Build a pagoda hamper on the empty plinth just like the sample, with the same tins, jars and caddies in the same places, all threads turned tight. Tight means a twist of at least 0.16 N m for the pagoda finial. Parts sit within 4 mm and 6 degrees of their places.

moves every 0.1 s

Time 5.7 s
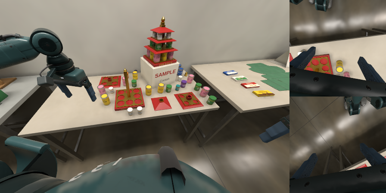C543 R598570278500600501402500520110e633525211 L432576327500600500402500520110e376532279 E511543

hold
L500500501
L499501503502500500500
L499502508504501500500
L498502513507502499500
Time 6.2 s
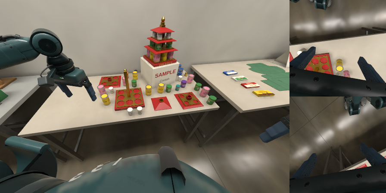C543 R598570278500600501402500520110e633525211 L431576328500600503402499521110e375532279 E511543

L497502519509503499500
L495503524512504500500
L493502530515505501500
L491500534518506501500
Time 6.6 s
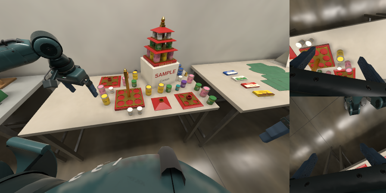C543 R598570278500600501402500520110e633525211 L430577338501598519404496526110e375534278 E511543

L489498538520507502500
L487495542522509504500
L485491543524511507500
L483486544526512510500
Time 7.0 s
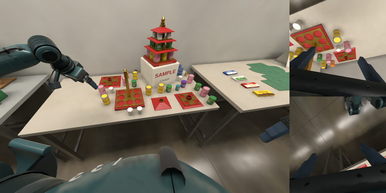C543 R598570278500600501402500520110e633525211 L424575355500588548408481535110e373536275 E511543

L482482543528514513500
L481477541529516516500
L482474537529517519500
L484470532529518523500
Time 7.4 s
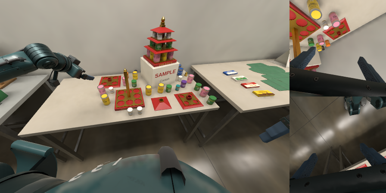C543 R598570278500600501402500520110e633525211 L416566372498561579425446539110e372539271 E511543

L488469526528519528500
L491469520527519531500
L495470515527520534500
L499474509525521537500
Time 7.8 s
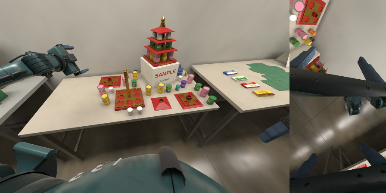C543 R598570278500600501402500520110e633525211 L412553381504525597467409525110e370542266 E511543

L504480503524521541500
L507488500522521542500
L507498498519521544500
L505509496516521544500
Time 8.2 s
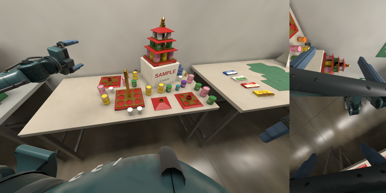C543 R598570278500600501402500520110e633525211 L415548382526504596531405495110e369543261 E511543

L501520495512521544500
L495530494507520543500
L489539493504520541500
L483544491500519538500
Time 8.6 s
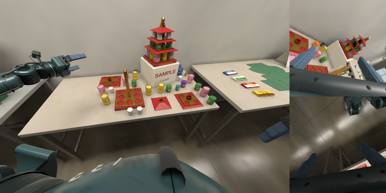C543 R598570278500600501402500520110e633525211 L413560380548516586575442469110e369544260 E511543

L477547489496517535500
L471549486493516533500
L468547483491515530500
L464545480490514527500
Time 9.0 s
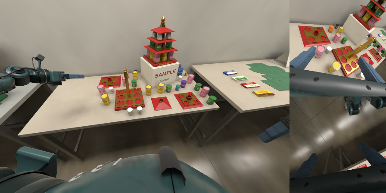C543 R598570278500600501402500520110e633525211 L401580374552548571585479452110e369544261 E511543

L464541479489512523500
L464536478488510521500
L466531477488509519500
L469525478489508515500
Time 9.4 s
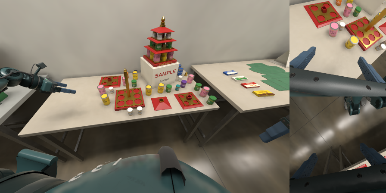C543 R598570278500600501402500520110e633525211 L386595364543573553580496440110e370543262 E511543

L473520480490506512500
L478516483491505510500
L483511487493503507500
L489507492495502505500
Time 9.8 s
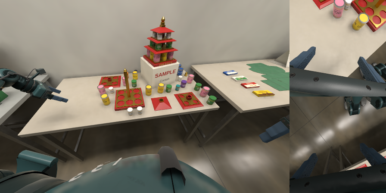C543 R598570278500600501402500520110e633525211 L376602357535585540576500435110e370543263 E511543

L494503496
L498501498
hold
hold
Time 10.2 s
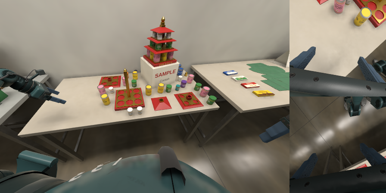C543 R598570278500600501402500520110e633525211 L375603356533587538575500434110e370543263 E511543

hold
B502500501
B508499505
B519498512
B532498520
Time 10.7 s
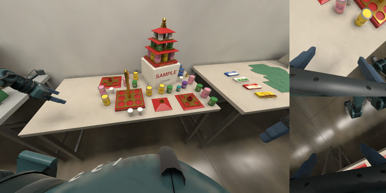C543 R598570278500600501402500520110e633525212 L375603356533586538575500434110e370543264 E511543

B543497527
B552497532
B559496537
B564496540
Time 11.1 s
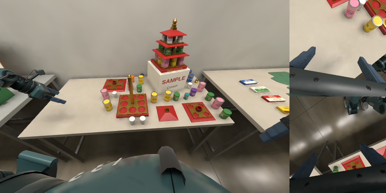C543 R598570278500600501402500520110e633525212 L375603356533586538575500434110e370543263 E511543

B567496542
B568497543
B567497543
B563497540
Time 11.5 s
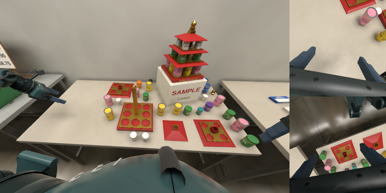C543 R598570278500600500402500520110e632525211 L375603356533587538575500434110e370543263 E511543

B558497537
B551497532
B541497526
B531497519
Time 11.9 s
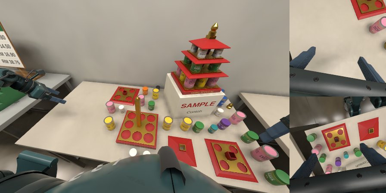C543 R598570278500600500402500520110e633525211 L375603356533587537575500434110e370543263 E511543

B519498512
B508499505
hold
hold
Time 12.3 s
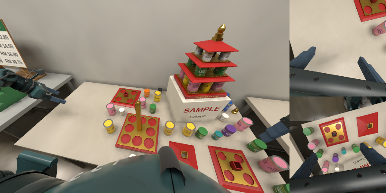C543 R598570278500600501402500520110e633525211 L375603356533587538575500434110e370543263 E511543

hold
hold
hold
hold
E492500
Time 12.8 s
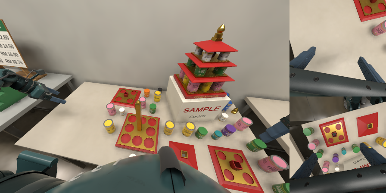C543 R598570278500600501402500520110e633525211 L375603356533587538575500434110e370543263 E511543

E469501
E441503
E422504
E424504
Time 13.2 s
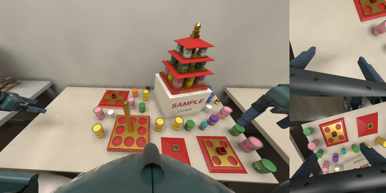C544 R587570295500600501400500501110e634525236 L354603330525587543586500449110e366543238 E500544

E448502
hold
hold
hold
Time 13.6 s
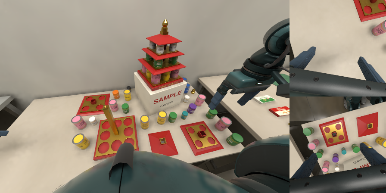C544 R575570310500600501401500483110e631525260 L338603303517587547594500465110e367543214 E490544

hold
hold
hold
R504499502500503500500
R509499504500506500462
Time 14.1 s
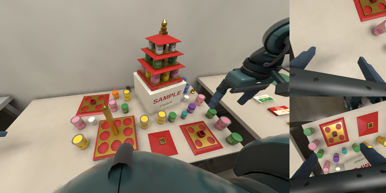C544 R576569310500600501401500486110e631525260 L338603302517587547594500466110e367543214 E490544

R513503505500506500500e503513497
R515509507500506500500e503509494
R520518509500507500500e501493486
R526525511500509500500
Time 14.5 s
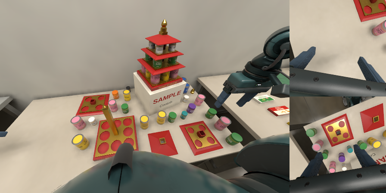C544 R583575314500600500400500496075e632528257 L338603302517587547594500466110e367543214 E490544

R531531512500510500500
R533535513500511500500
R534537514500510500500
R533538513500510499500
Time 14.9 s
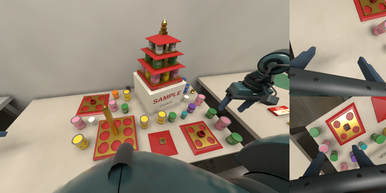C544 R597590319499600500401499511072e631523253 L338603302517587547594500466110e367543214 E490544

R532540513500510499500
R530540513500510500500
R528539512500510500500
R525537510500509500500
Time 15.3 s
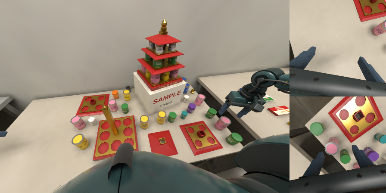C544 R610607324500600500403500525072e632527256 L338603302517587547594500466110e367543214 E490544

R519533508501508500500
R513527506501506499500
R507519503500504499500
R503513501
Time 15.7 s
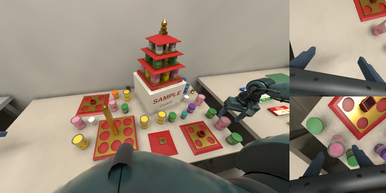C544 R615617326500600500405500533072e632532259 L338603302517587547594500466110e367543214 E490544

R500507501500501500500
hold
R500500500
hold
hold
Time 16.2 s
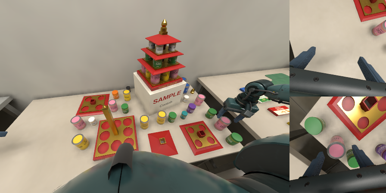C544 R615618326500600500406500533072e632533259 L338603302517587547594500466110e367543214 E490544

R501505500
R503513501501500500500
R503520501
R501523500
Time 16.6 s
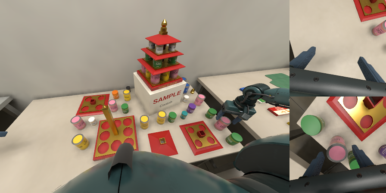C544 R616624326500600501406500533072e632535260 L338603302517587547594500466110e367543214 E490544

R500520500
R500516500500500499469
R500510500
R500506500500500500500
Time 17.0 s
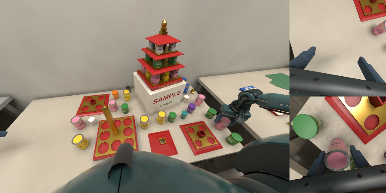C544 R616630326501600501406501533057e632540262 L338603302517587547594500466110e367543214 E490544

hold
hold
hold
R499491500
R496480500
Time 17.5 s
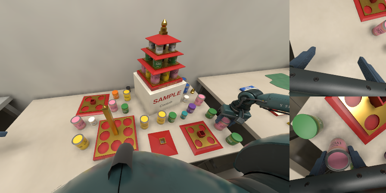C544 R615629326501600500406500533052e632539262 L338603302517587547594500466110e367543214 E490544

R487472502
R475471503
R461474504
R452478504
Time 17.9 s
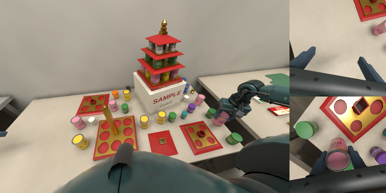C544 R605618327501600501406500533052e632538262 L338603302517587547594500466110e367543214 E490544

R449483503
R447486502
R446489500
R446491499
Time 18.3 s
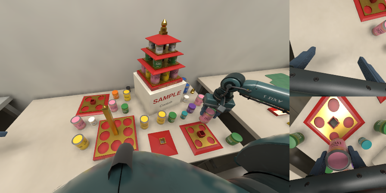C544 R583612328500600501406500533052e629552269 L338603302517587547594500466110e367543214 E490544

R446492498
R445493496500500500500
R445494495e472530534
R445494493e471518536
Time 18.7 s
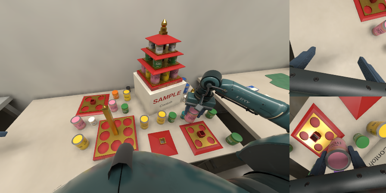C544 R560609327501600501406500534052e619568283 L338603302517587547594500466110e367543214 E490544

R446495492e472506537
R446496490e471499537
R446497488e468495537
R447497487e466491536
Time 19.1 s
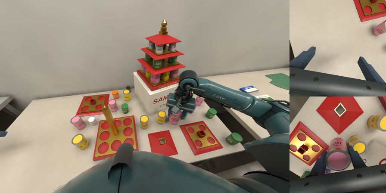C544 R537607323501600501406500533052e606569298 L338603302517587547594500466110e367543214 E490544

R447498486e461489535
R447498485e458489532
R447499483e455490529
R449500482501501500500e453489526
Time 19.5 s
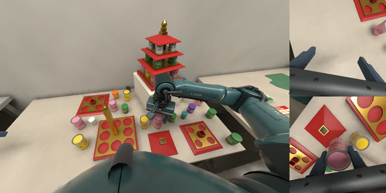C544 R515607316500600500406500533052e588565312 L338603302517587547594500466110e367543214 E490544

R449501480e451493521
R450501479500500501500
R451502478
R455504479e453499507
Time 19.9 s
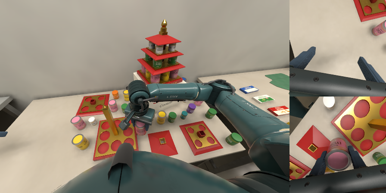C544 R493608308500600501406500534052e566564319 L338603302517587547594500466110e367543214 E490544

R463505482e460492505
R470506485e468495502
R481510490
R490516494
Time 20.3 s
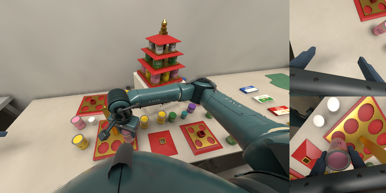C544 R480611301500600501406500534052e553562320 L338603302517587547594500466110e367543214 E490544

R496522498
R499525499
R500521500
R500513500
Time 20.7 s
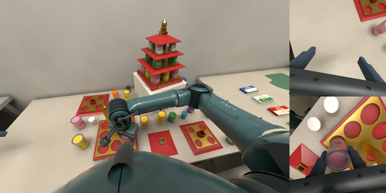C544 R479621300500600501406500534052e552567319 L338603302517587547594500466110e367543214 E490544

R500506500
hold
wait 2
R500499499
hold
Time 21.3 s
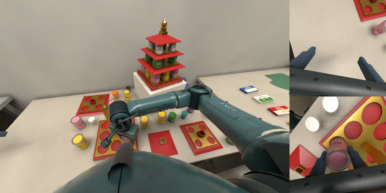C544 R479622300500600501406499534052e552568318 L338603302517587547594500466110e367543214 E490544

R500500498
R500501499
R500503500
R500503500
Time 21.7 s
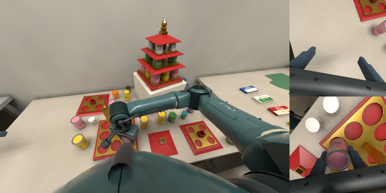C544 R479623300500600501406499534052e552568318 L338603302517587547594500466110e367543214 E490544

R500504500
R500504500
R500503500
hold
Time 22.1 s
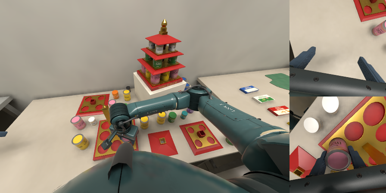C544 R479625300500600501406499534052e552569318 L338603302517587547594500466110e367543214 E490544

hold
R500500500499500500511
hold
hold
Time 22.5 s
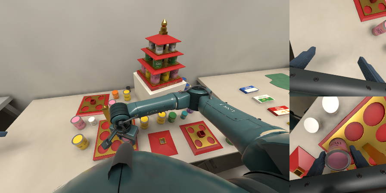C544 R479625300500600500406500534063e552569318 L338603302517587547594500466110e367543214 E490544

hold
R500499500
R500490500501500500500
R501479500
R501472501501498500500
